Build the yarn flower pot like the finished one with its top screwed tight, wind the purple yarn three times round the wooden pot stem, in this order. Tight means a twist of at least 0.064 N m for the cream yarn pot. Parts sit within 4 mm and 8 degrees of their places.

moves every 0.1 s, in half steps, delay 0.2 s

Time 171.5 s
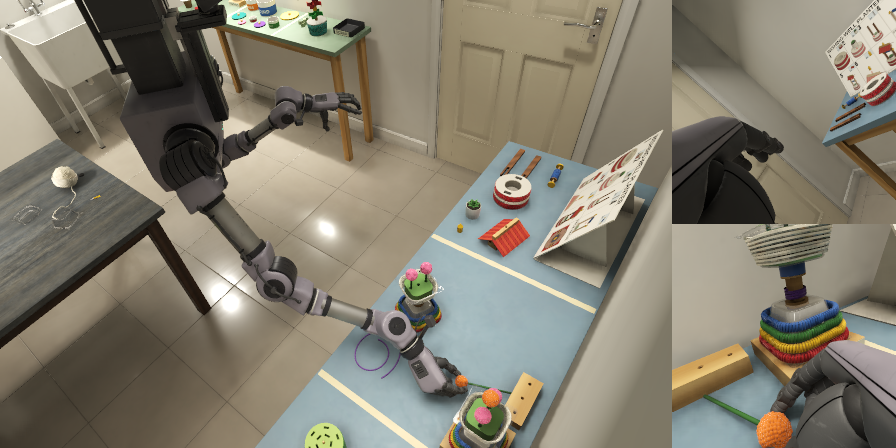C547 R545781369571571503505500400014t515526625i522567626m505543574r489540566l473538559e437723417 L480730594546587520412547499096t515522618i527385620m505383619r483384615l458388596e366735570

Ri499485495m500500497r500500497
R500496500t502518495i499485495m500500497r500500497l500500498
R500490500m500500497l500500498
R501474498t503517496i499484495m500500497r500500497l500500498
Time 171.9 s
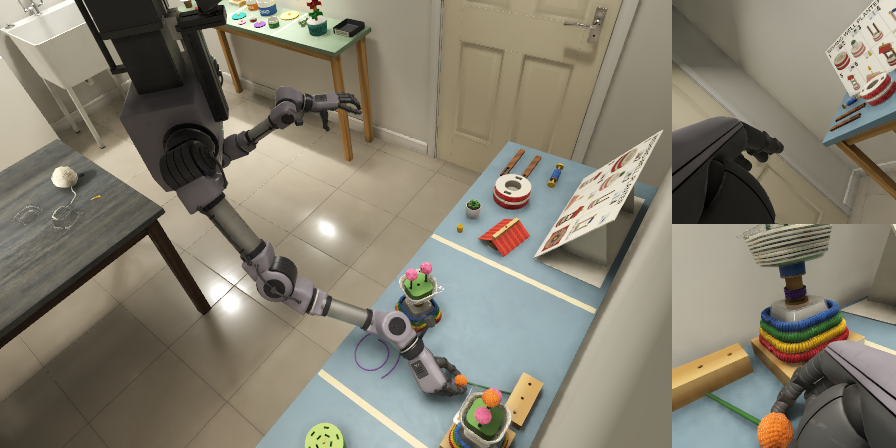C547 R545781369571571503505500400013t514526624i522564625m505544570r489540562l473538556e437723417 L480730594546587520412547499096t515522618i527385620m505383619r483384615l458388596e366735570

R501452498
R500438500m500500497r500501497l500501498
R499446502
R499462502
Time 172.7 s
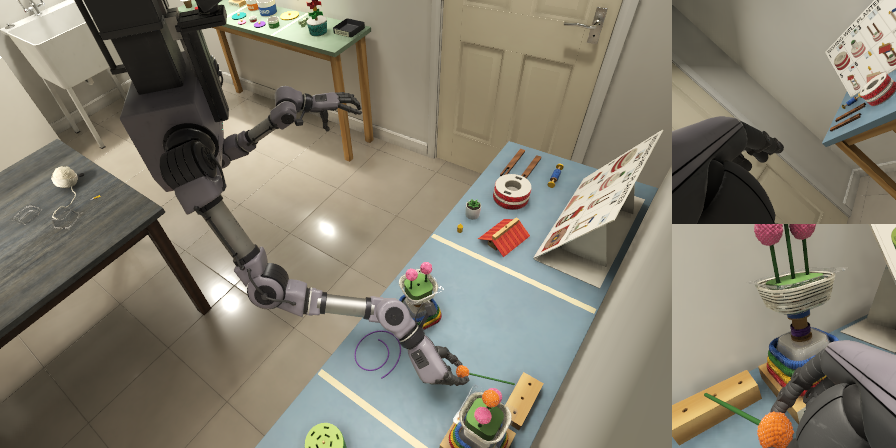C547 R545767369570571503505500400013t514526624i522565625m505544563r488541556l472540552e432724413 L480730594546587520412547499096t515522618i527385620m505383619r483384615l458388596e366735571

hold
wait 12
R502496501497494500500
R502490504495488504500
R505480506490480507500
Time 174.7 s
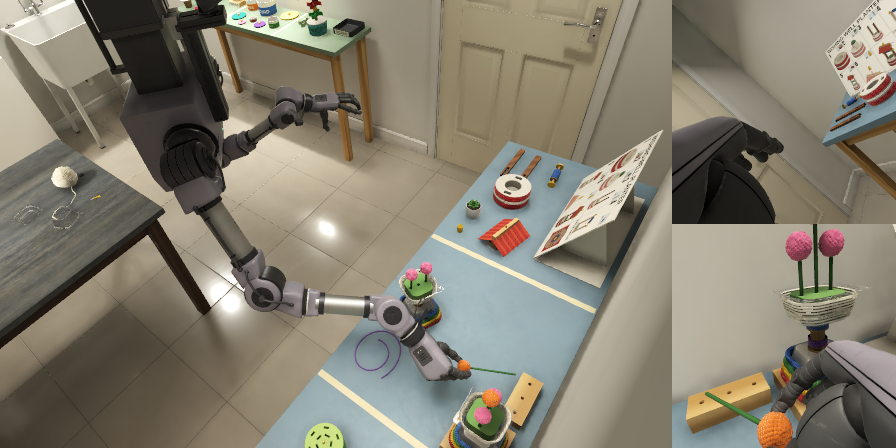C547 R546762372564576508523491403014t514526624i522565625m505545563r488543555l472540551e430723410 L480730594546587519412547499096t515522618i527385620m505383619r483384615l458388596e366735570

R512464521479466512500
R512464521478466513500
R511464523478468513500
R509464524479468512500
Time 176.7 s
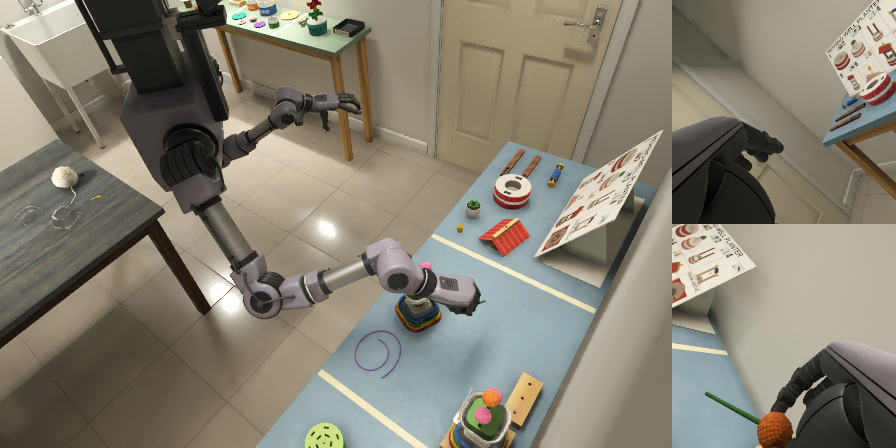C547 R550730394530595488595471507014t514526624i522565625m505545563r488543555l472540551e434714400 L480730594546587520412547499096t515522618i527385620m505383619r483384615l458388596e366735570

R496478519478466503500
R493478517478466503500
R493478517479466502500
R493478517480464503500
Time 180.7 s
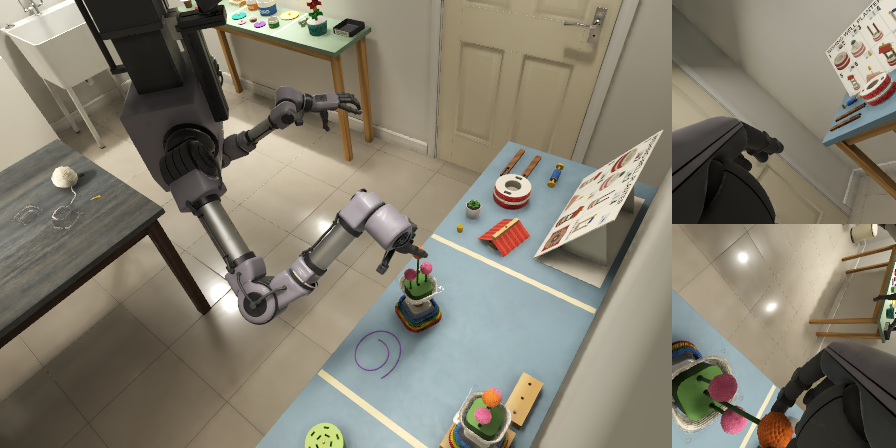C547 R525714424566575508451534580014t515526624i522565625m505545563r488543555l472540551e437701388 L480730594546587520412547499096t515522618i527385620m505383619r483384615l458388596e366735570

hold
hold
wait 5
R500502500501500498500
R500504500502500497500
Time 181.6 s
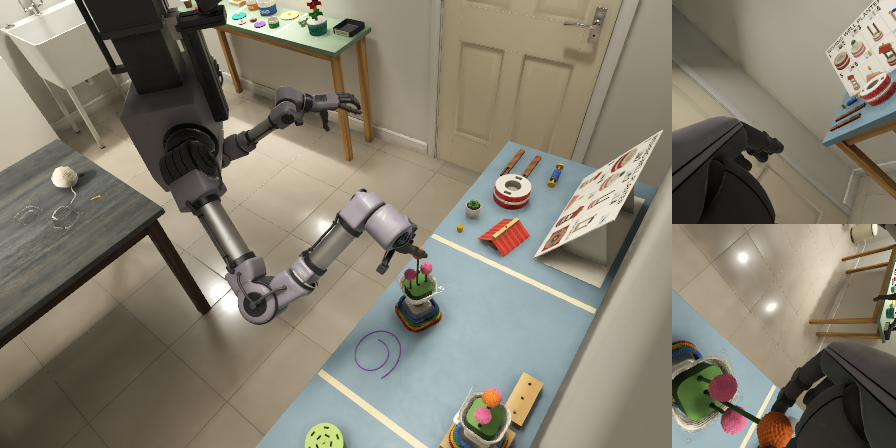C547 R525714423566575508451534580014t515526624i522565626m505545563r488543555l472540551e437701388 L480730594546587520412547499096t515522618i527385620m505383619r483384615l458388596e366735570

R500508500505500496500
R500512500505500496500
R500516500
R499518502
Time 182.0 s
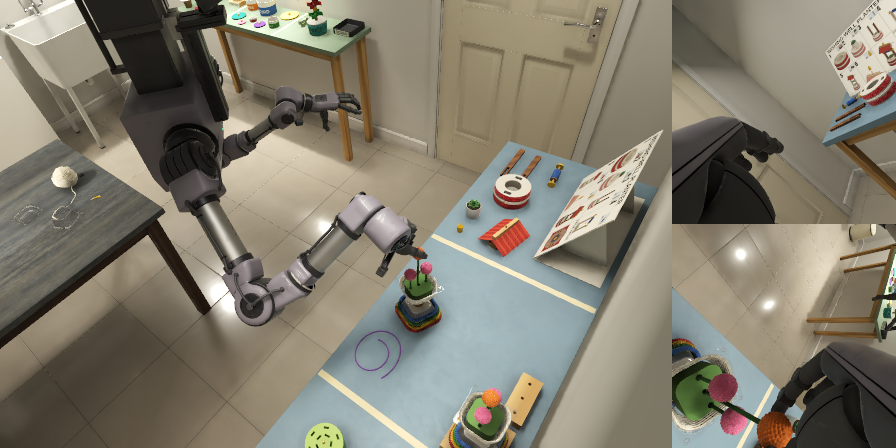C547 R526715424567573510452533581014t515526624i522565626m505545563r488543555l472540551e435701386 L480730594546587519412547499096t515522618i527385620m505383619r483384615l458388596e366735570

R500520503
R500522500
R501526498
R500528500
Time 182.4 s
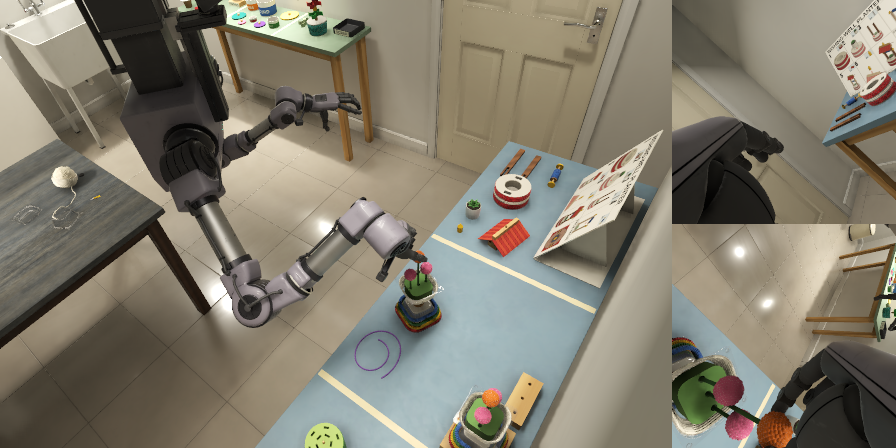C547 R526719424568573510452533581014t515526624i522565626m505545563r488543555l472540551e433703387 L480730594546587520412547499096t515522618i527385620m505383619r483384615l458388596e366735570

R500524500
R500516500
R500508500
hold
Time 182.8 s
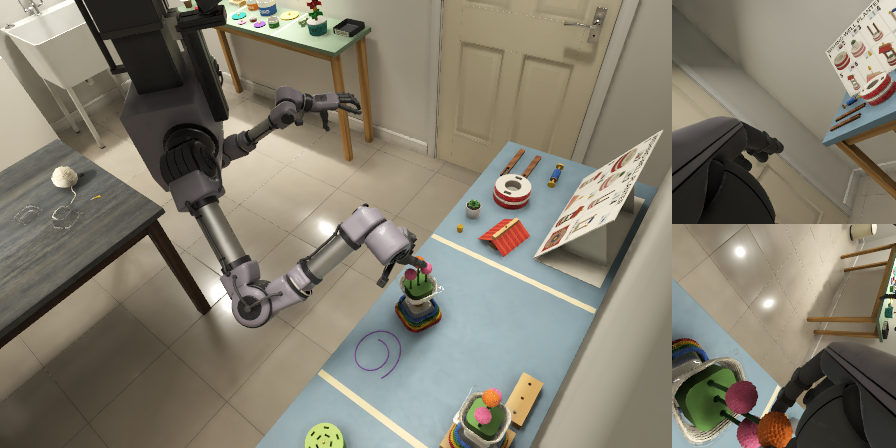C547 R526724424568573510452533581014t515526624i522565626m505545563r488543555l472540551e432705388 L480730594546587520412547499096t515522618i527385620m505383619r483384615l458388596e366735570

hold
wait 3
Rt502517495i499484495
hold
hold
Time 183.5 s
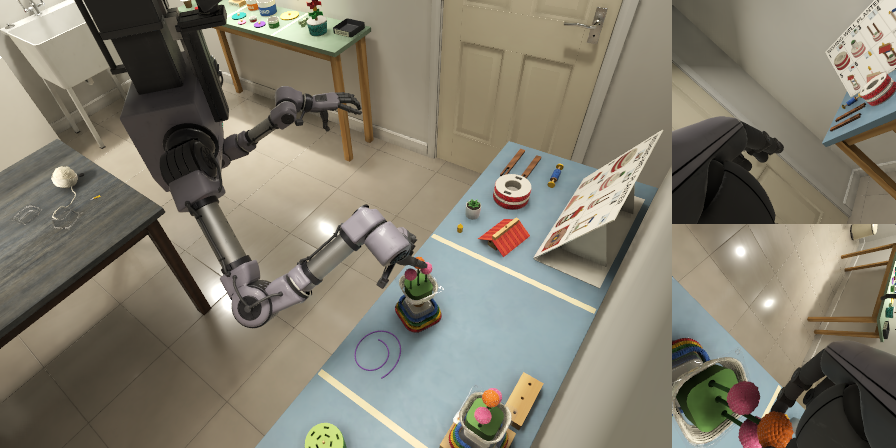C547 R526724424568573510452533581014t515526624i522565626m505545563r488543555l472540551e432705388 L480730594546587520412547499096t515522618i527385620m505383619r483384615l458388596e366735570

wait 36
Rt504517496
hold
hold
hold
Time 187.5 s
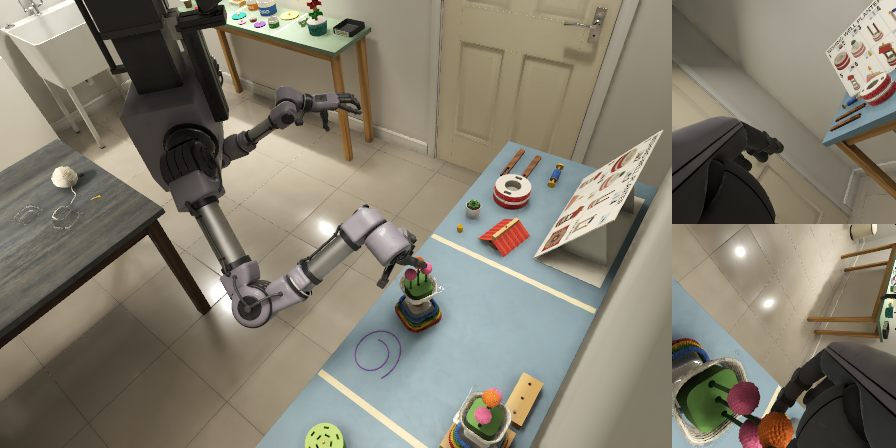C547 R526724424568573510452533581014t515526624i522564626m505545563r488543555l472540551e432705388 L480730594546587520412547499096t515522618i527385620m505383619r483384615l458388596e366735570

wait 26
Rt501510498i499491498
Rt500501500i500499500
Rt500499500i500501500
hold
Rt501500500i500501500
Rt501499500i500501500
Rt501496500i501504500
Rt501492500i501509500m500499505r500498504l500498504
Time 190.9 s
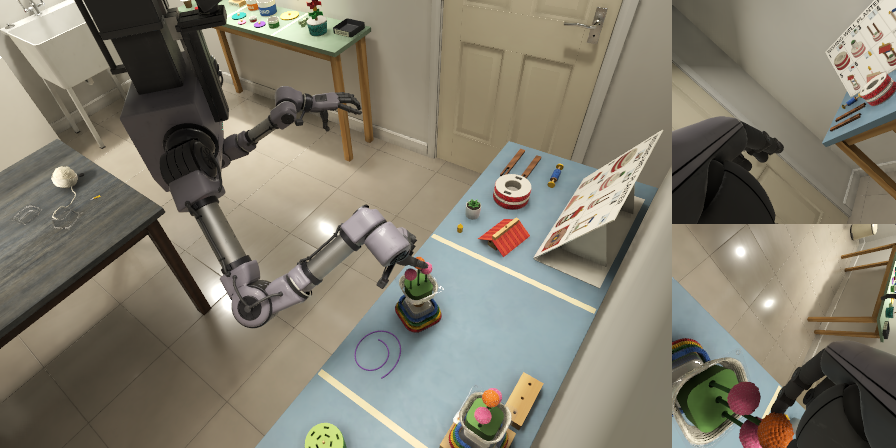C547 R526724424568573510452533581017t514523624i522566626m505545563r488543555l472540551e432705388 L480730594546587520412547499096t515522618i527385620m505383619r483384615l458388596e366735570

Rt500492500i501509500m500498507r500499505l501497505
Rt500496500m500499509r500499505l501498506
Rm500500506r500499506l500499505
Rm500501504
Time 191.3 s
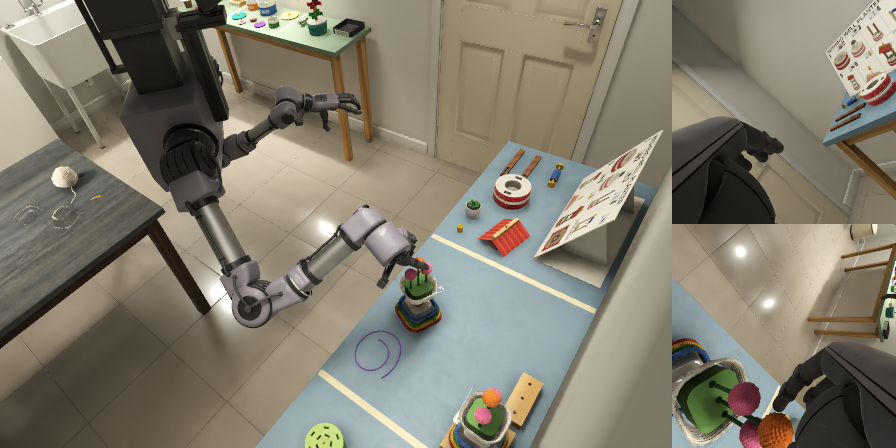C547 R526724424568573510452533581028t515516624i523575626m505543568r488542559l473538555e432705388 L480730594546587520412547499096t515522618i527385620m505383619r483384615l458388596e366735570

R498496499r500499504l500500502
R494490498r500499502
R487480498m500500501
R478468496
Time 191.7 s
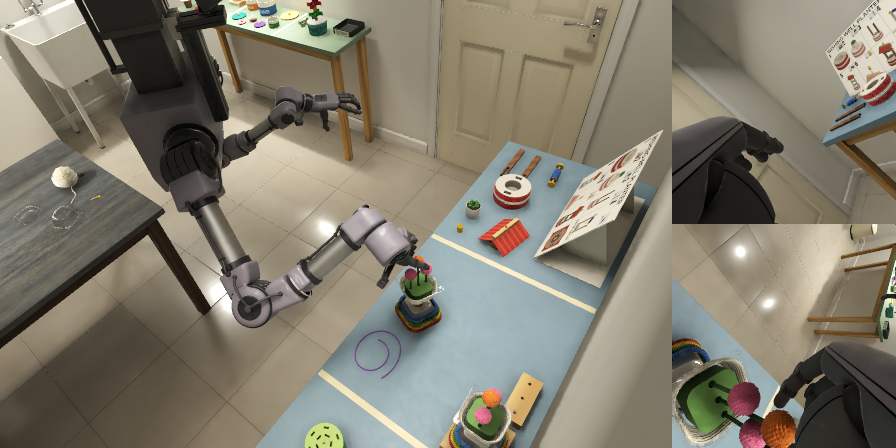C547 R525724424568573510452533581029t515516624i523576626m505544573r489541565l473538559e432704387 L480730594546587520412547499096t515522618i527385620m505383619r483384615l458388596e366735570

R476464495
R481472496
R488482499
hold
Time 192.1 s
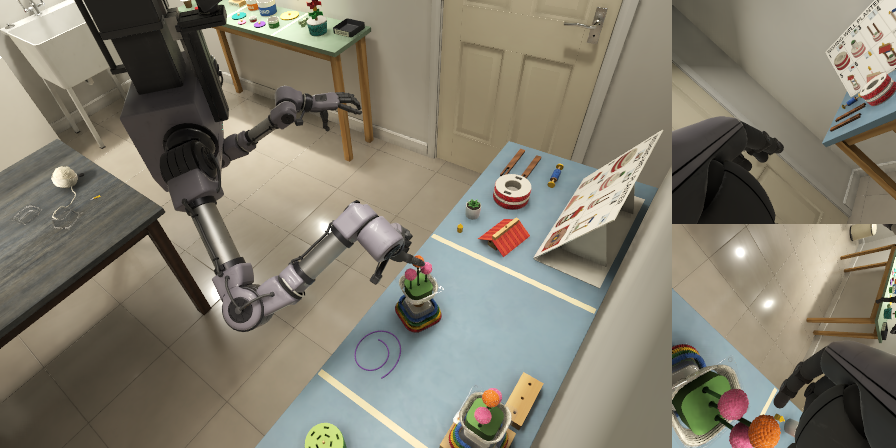C547 R521718423568573510452534581029t515516624i523576626m505544574r489540566l473538559e429697380 L480730594546587519412547499096t515522618i527385620m505383619r483384615l458388596e366735571

hold
hold
hold
Rt500498501i501504501
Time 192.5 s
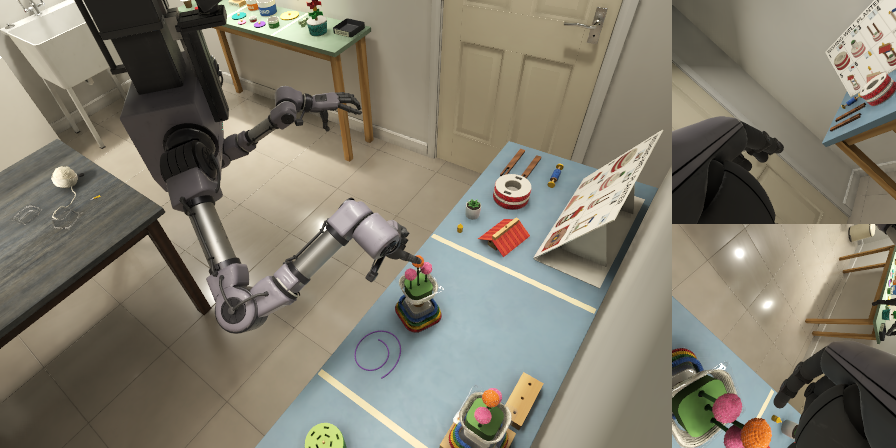C547 R520716423568573510452533581029t515516624i523576626m505544574r489540566l473538559e428695379 L480730594546587520412547499096t515522618i527385620m505383619r483384615l458388596e366735570

Rt500490501i501513501
Rt500480500i502522500
Rt500476498i502523498
Rt500481497i502516497
Rt500490498i501507498
Rt500496499
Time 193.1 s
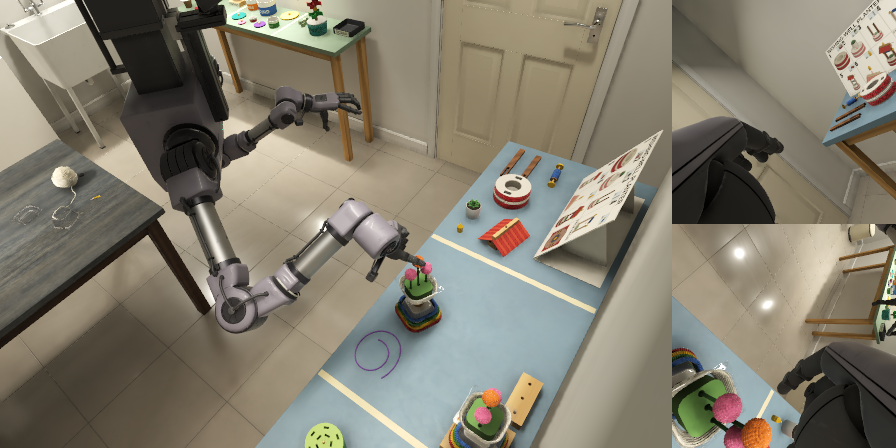C547 R520716423568573510452533581063t515494624i525601626m505544574r489540566l473538559e428695379 L480730594546587520412547499096t515522618i527385620m505383619r483384615l458388596e366735570

hold
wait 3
R498506496500504503500t500508501i499493501
R494512491501510506500t500512501i499489501
R490522483500518513500t500514501i499487501
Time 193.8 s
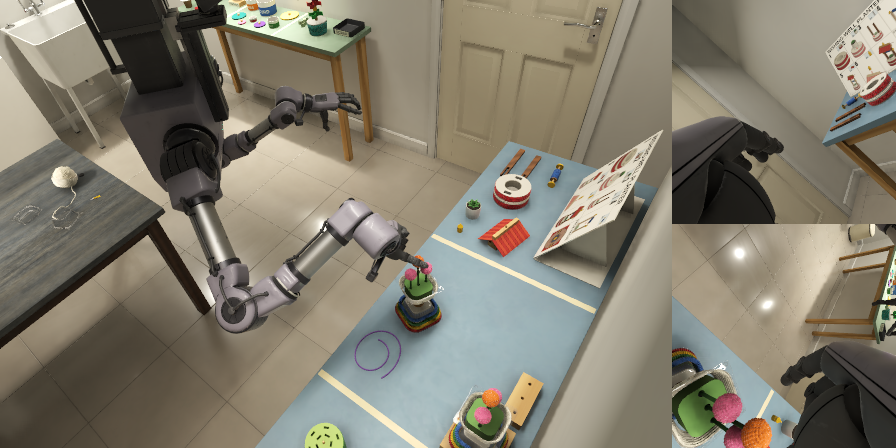C547 R520716423567573510452533582069t515489623i526603625m505544574r489540566l473538559e428695378 L480730594546587520412547499096t515522618i527385620m505383619r483384615l458388596e366735570

R487530478500524517500t500512497i499489497
R483536475500530520500t500511491i499490492
R482540474499532522500t500511487i499490488
R481542471499534522500t500510487i499491487
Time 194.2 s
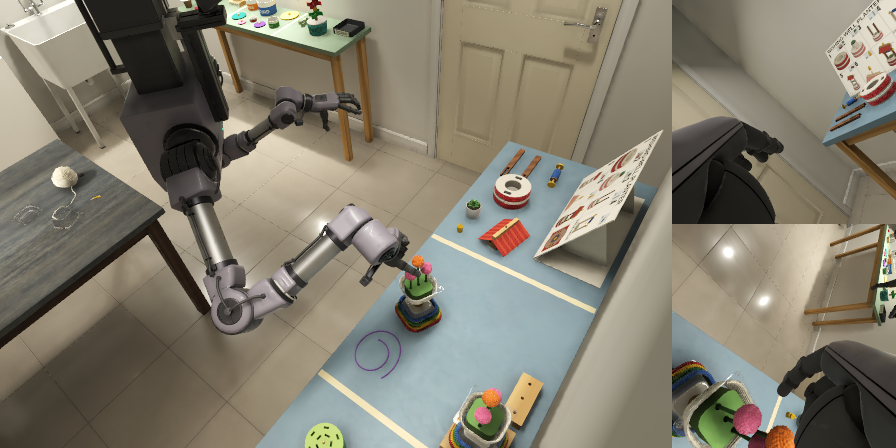C547 R517722418560580500463528588043t515507621i524586622m505544574r489540566l473538559e425694377 L480730594546587520412547499096t515522618i527385620m505383619r483384615l458388596e366735570

R481540471502534521500t500510492i499490492
R481540471502534521500t500510496i499490496
R480540473501534518500t500510499i499490499
R482542477503534517500t500510500i499490500
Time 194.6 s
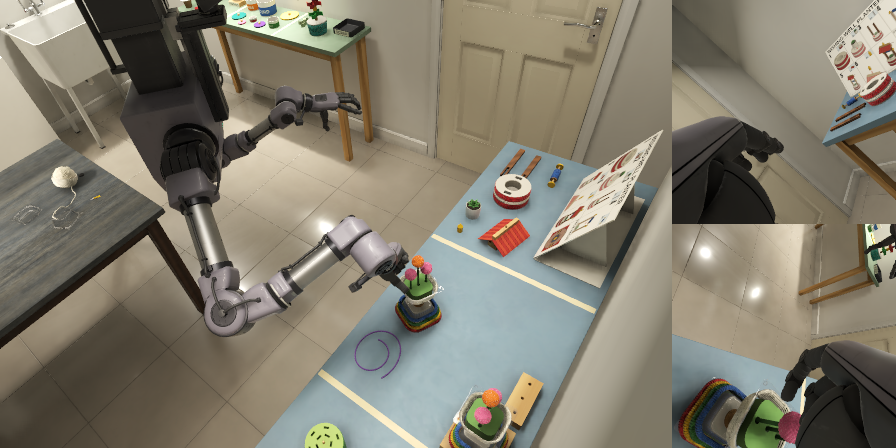C547 R513731412545588488481523596024t515520609i523573610m505544574r489540566l473538559e422694376 L480730594546587519412547499096t515522618i527385620m505383619r483384615l458388596e366735571

R482544477504534518500t500509500i499495500
R485544479505534516500i499495500
R486544482508536513500t501495499i500498498
R486546485509536512500t500493500i500498500
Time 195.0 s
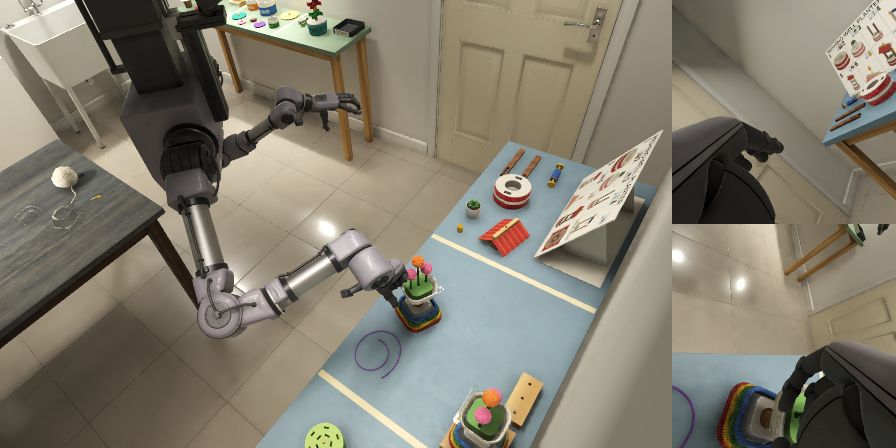C547 R509740407530594481502519598008t515531609i522564610m505544574r489540566l473538559e418695375 L480730594546587519412547499096t515522618i527385620m505383619r483384615l458388596e366735571

R486544485507536510500t500497500i500499500
R488546486508536509500t500502501
R488546489511538508500t500504500
R489546492511536508500t500501500i500499500
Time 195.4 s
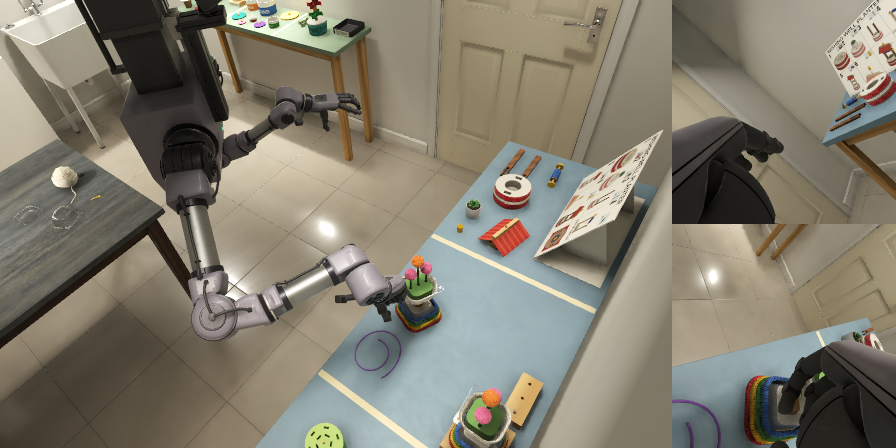C547 R506750404517597481527514595011t516527609i522562609m505544574r489540566l473538559e414696375 L480730594546587520412547499096t515522618i527385620m505383619r483384615l458388596e366735570

R489546492511536508500t500505498i499495498m500500499r500500499l500500499
R489548494512536507500t500501500i500499500m500500501r500500501l500500501
R489548494514536505500t500501500m500500501
R490550497514536505500t500501501i500503501m500500501r500500501l500500501
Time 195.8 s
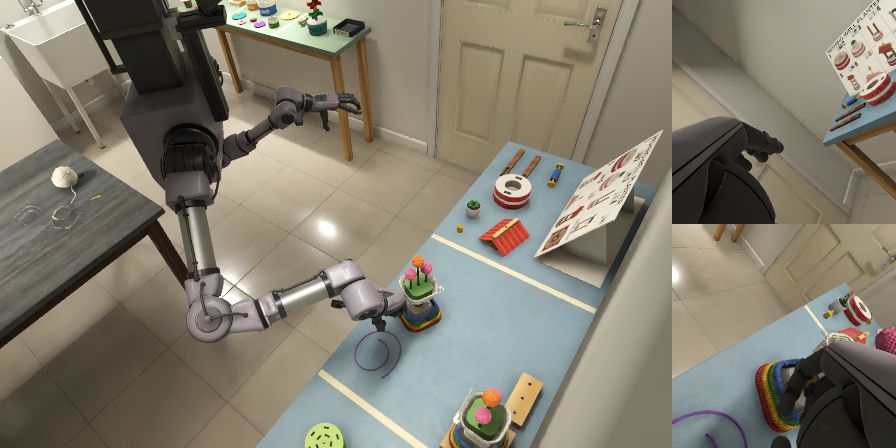C547 R503759403507599486550508586006t516530608i522559608m505544574r489540565l473538559e410699376 L480730594546587520412547499096t515522618i527385620m505383619r483384615l458388596e366735570

R491550498514536505500
R490550500513536502500t500501500m500500499
R490544500513532502500
R493532500509524502500
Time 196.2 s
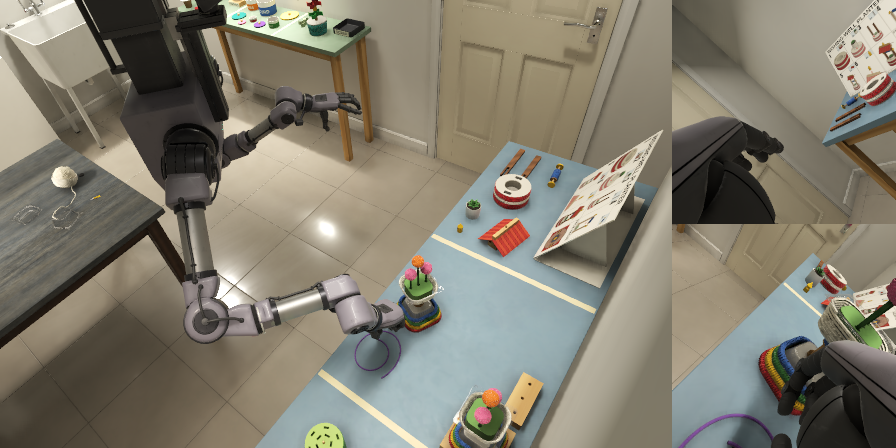C547 R501770403502600495570502571006t516531609i522562609m505544575r489540566l473538560e405704379 L480730594546587520412547499096t515522618i527385620m505383619r483384615l458388596e366735570

R497522500506516502500
hold
hold
hold
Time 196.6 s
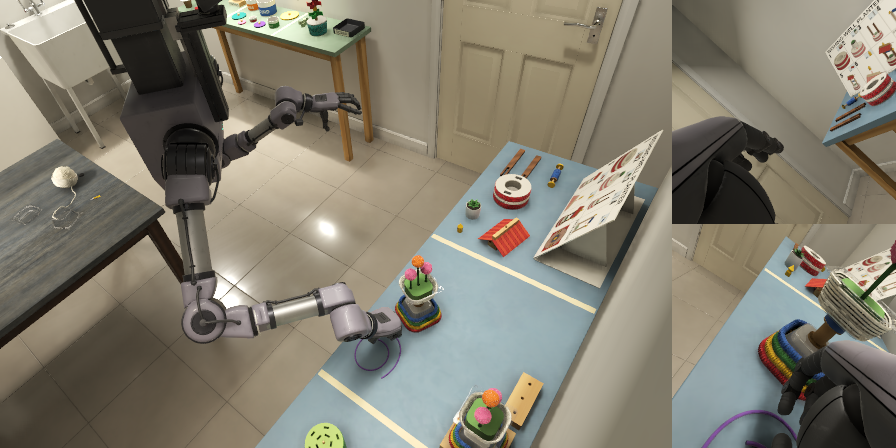C547 R500775403500600501579500562006t516531608i522562609m505544574r489540566l473538560e403707381 L480730594546587520412547499096t515522618i527385620m505383619r483384615l458388596e366735570

hold
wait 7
R498510499500502500500
R500520497
R500534497500504500500
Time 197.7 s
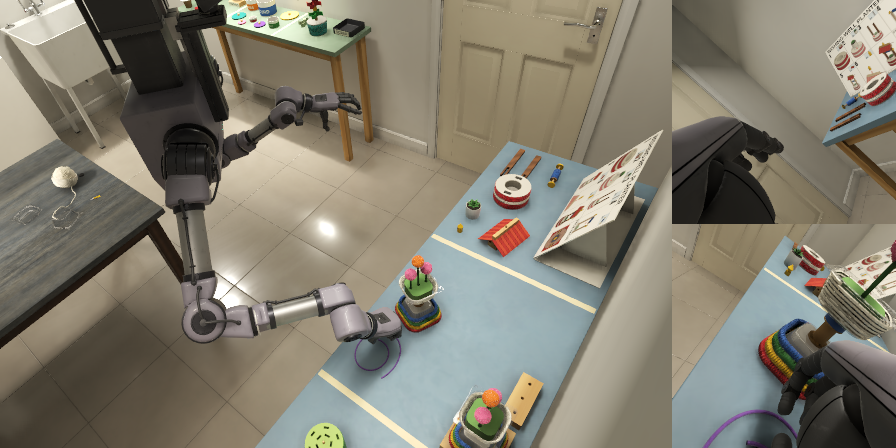C547 R500775403500600500579500562006t516531608i522562609m505544574r489540566l473538560e403707382 L480730594546587520412547499096t515522618i527385620m505383619r483384615l458388596e366735570

R500540497
R500540497
R501532498498502499500
R501522498
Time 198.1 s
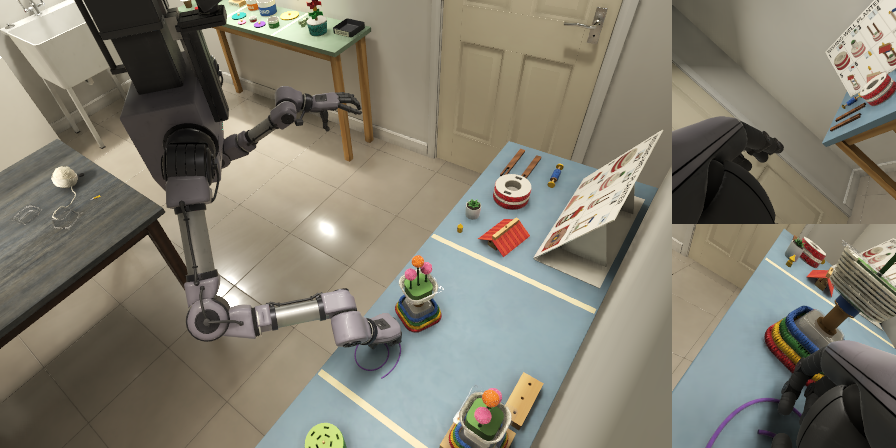C547 R499783402500600500580500560006t516531608i522562609m505544574r489540566l473538560e403712386 L480730594546587520412547499096t515522618i527385620m505383619r483384615l458388596e366735570

R500512500
hold
hold
hold
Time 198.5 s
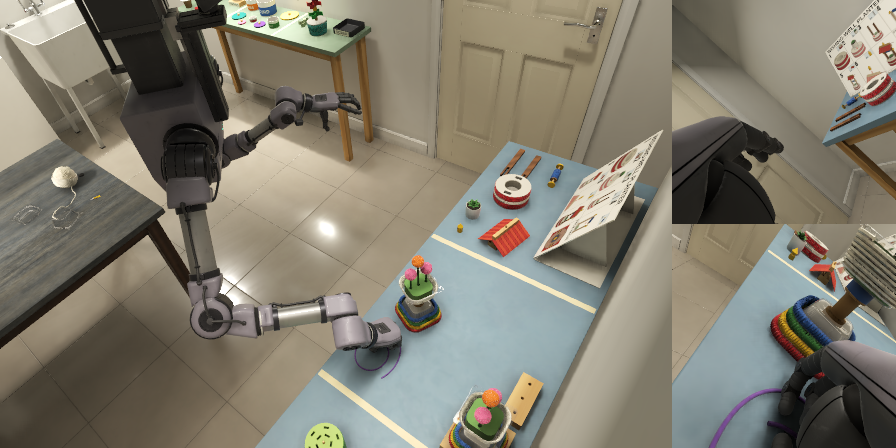C547 R500786402501600500580500560006t516531608i522562609m505544574r489540566l473538560e403715389 L480730594546587520412547499096t515522618i527385620m505383619r483384615l458388596e366735570

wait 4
Ri500500501
Rt500502500i500498500
Rt500504500i500495500
Rt500504500
Rt500503500i500495500
Rt500503500i500495500
hold
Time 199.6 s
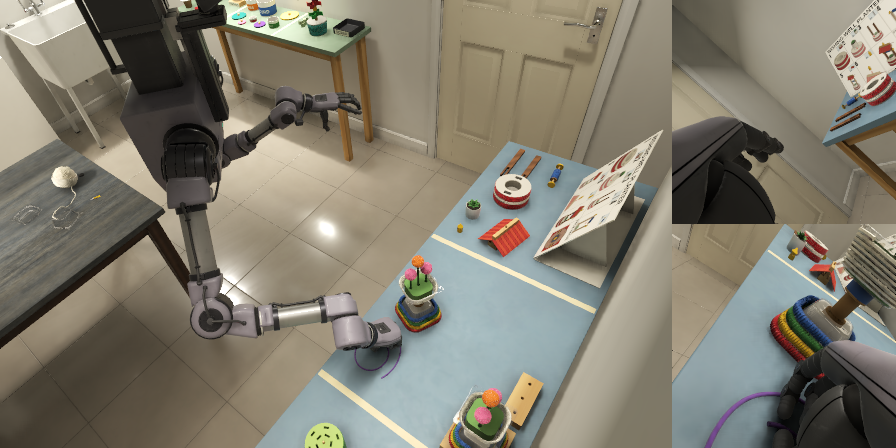C547 R500786402501600500580500560000t516535608i522557609m505544574r489540566l473538560e403715389 L480730594546587520412547499096t515522618i527385620m505383619r483384615l458388596e366735570

Rt500503500i500495500
Rt500503500i500495500
Rt500503500
Rt500504500i500496499
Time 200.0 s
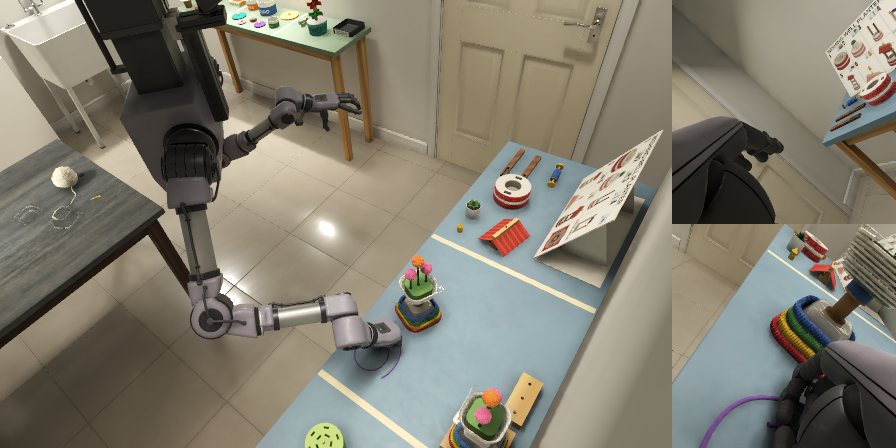C547 R500786402501600500580500560000t516538608i521552609m505544574r489540566l473538560e403715389 L480730594546587520412547499096t515522618i527385620m505383619r483384615l458388596e366735570

Ri500495498
Rt500502500i500499500
Rt500502499i500497498r500500499l500500499
Rt500505498i499495497m500500497r500500497l500500497
R498502499
R498498499m500500497r500500497
R497490500m500500497r500500497l500500498
R499478502m500500497l500500498
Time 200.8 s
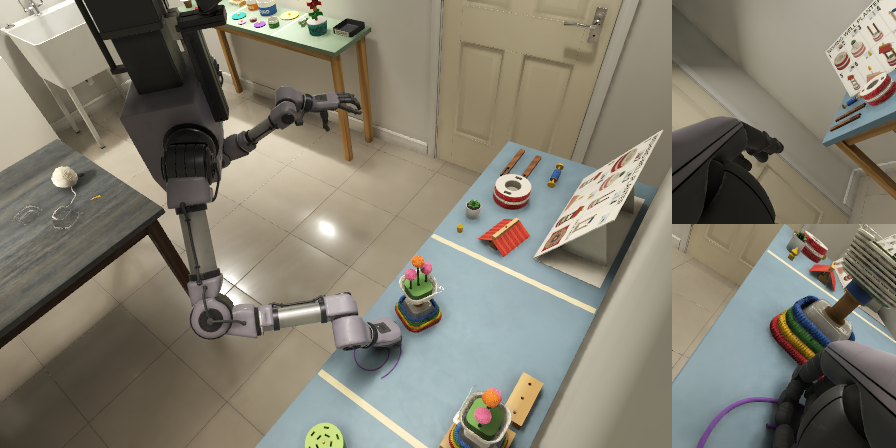C547 R500785402501600500580500560000t516539609i521551610m505544571r489540564l473538557e403714388 L480730594546587520412547499096t515522618i527385620m505383619r483384615l458388596e366735570

R502468501m500500497r500500497l500500498
R501468498m500500497r500500497l500500498
R500476500m500500497l500501498
R500486500r500501498
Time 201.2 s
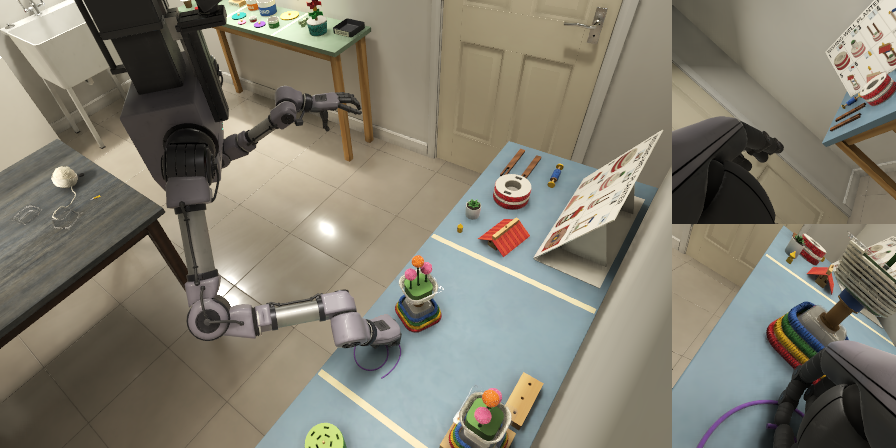C547 R500781402501600500580500560000t516539609i521551610m505544568r489540560l473538555e403711385 L480730594546587519412547499096t515522618i527385620m505383619r483384615l458388596e366735571

Rm500501498l500501499
Rr500502499l500501499
hold
Rl500501499
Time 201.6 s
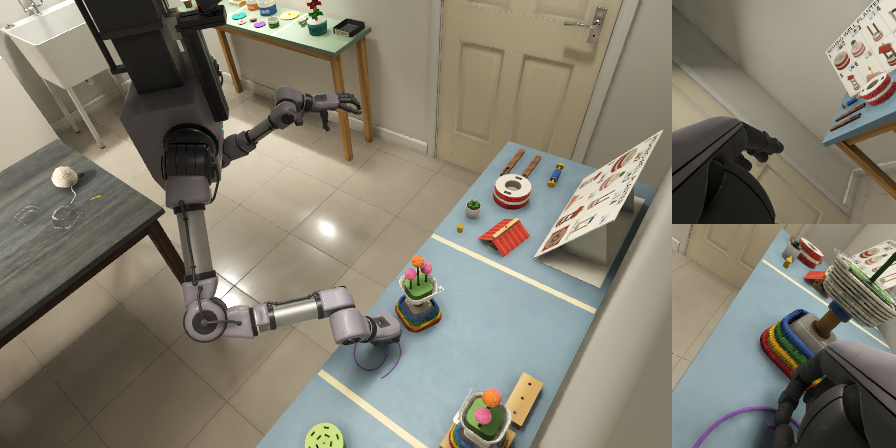C547 R499778402501600500580500560000t516539609i521551610m505545564r488542557l472540552e402710383 L480730594546587520412547499096t515522618i527385620m505383619r483384615l458388596e366735570

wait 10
R504486495499500504500
R506468489498500506500
R514436478496500509500
R517414470494498515500
R523396462493500520500
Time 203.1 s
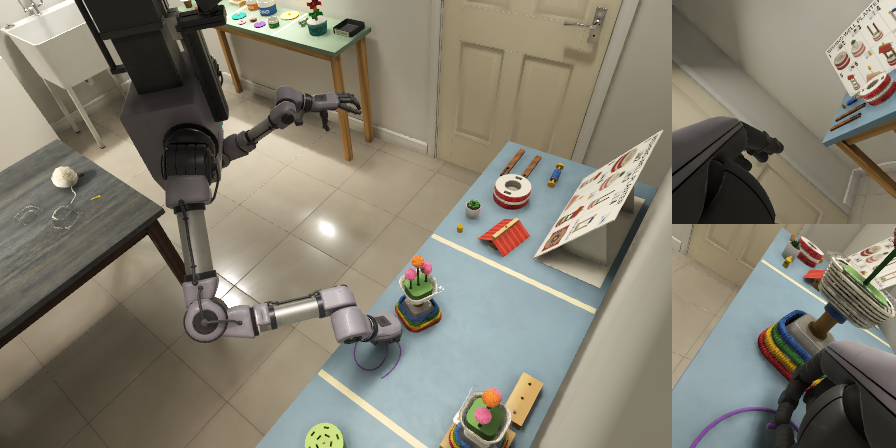C547 R500774401498600499580503560000t516539609i521551610m505545564r488542557l472540552e405705380 L480730594546587520412547499096t515522618i527385620m505383619r483384615l458388596e366735571

R525396456490502520500t500505497
R531406448490504517500
R540420443492508514500
R561444451495512506500
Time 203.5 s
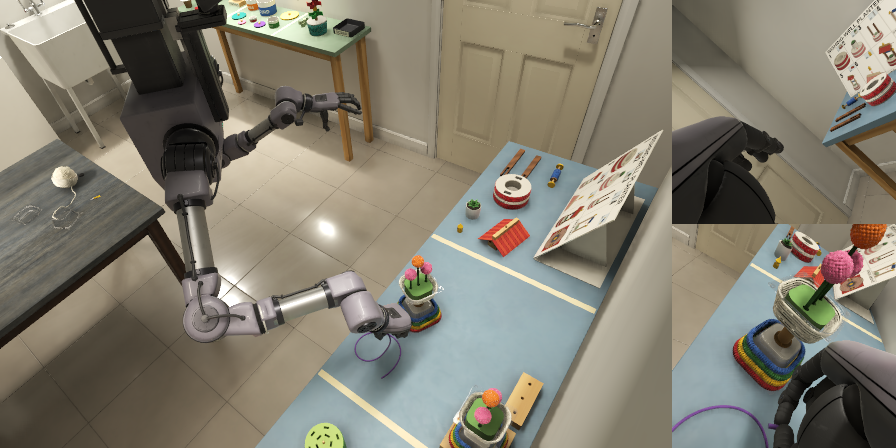C547 R504754392485599493579516559000t516539609i521551610m505545564r488542557l472540552e414692372 L480730594546587519412547499096t515522618i527385620m505383619r483384615l458388596e366735571

R582464463497512498500
R599484491498512489500
R607492514501512486500
R611500532502512484500
